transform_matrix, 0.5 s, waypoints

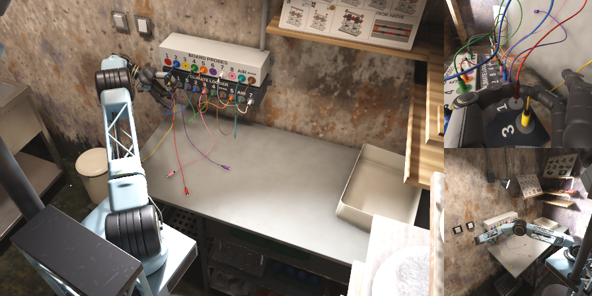R 778 416 239, 33 -85 -40, -6 40 -91, 5, tips 0 -17 157, 30 95 176, 0 11 160, -30 95 176. Base. Camera -249 -486 1239, 59 37 -72, 52 -85 -2
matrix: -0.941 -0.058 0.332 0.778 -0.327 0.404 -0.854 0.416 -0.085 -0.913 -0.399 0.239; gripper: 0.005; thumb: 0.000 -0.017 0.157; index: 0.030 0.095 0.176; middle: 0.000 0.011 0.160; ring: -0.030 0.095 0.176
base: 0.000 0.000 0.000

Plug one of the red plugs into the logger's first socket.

matrix: -0.940 -0.054 0.336 0.793 -0.328 0.405 -0.854 0.413 -0.090 -0.913 -0.398 0.237; gripper: 0.000; thumb: 0.000 0.001 0.147; middle: 0.000 -0.018 0.139; ring: -0.030 0.095 0.177
